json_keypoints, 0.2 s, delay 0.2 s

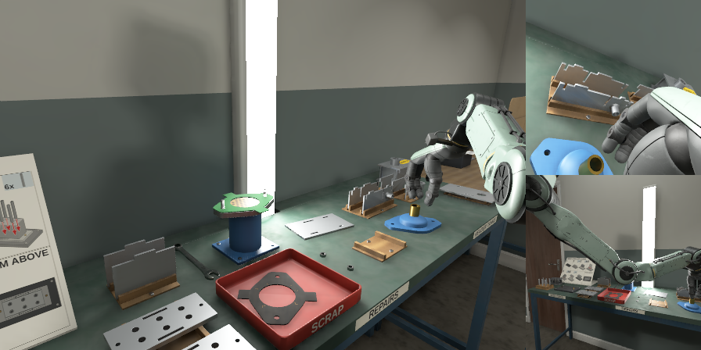R 722 -376 90, -1 0 -100, 99 -16 -1, 34, tips 20 30 148, 31 83 150, 8 82 149, -13 48 80. Base. Camera 54 292 396, 91 -30 -28, -32 -95 0
{"arm": {"points": [723.0, -376.9, 209.6, 695.6, -371.9, 89.8, 748.6, -380.7, 89.3], "thumb": [19.6, 29.5, 148.5], "index": [30.6, 82.5, 149.9], "middle": [8.1, 82.3, 149.4], "ring": [-13.4, 48.5, 79.7]}, "base": [0.0, 0.0, 0.000]}

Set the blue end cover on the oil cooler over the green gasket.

{"arm": {"points": [727.2, -372.6, 204.4, 700.0, -368.3, 84.5, 753.5, -377.0, 84.3], "thumb": [19.5, 29.3, 148.5], "index": [30.5, 83.1, 150.1], "middle": [8.1, 83.3, 149.7], "ring": [-13.4, 48.4, 79.2]}, "base": [-0.1, 0.0, 0.000]}
